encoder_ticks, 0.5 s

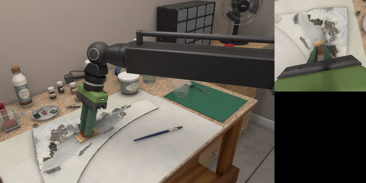R joints -75 344 16 -81 -62, 209 895 29, -23 23 -95, 70 72 1, 22. Torso joints 632. Camera -362 663 482, 88 9 -47, 8 -100 -3
1190,344,2234,1132,1345,22,632

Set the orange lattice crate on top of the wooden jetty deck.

1189,344,2233,1132,1345,35,631
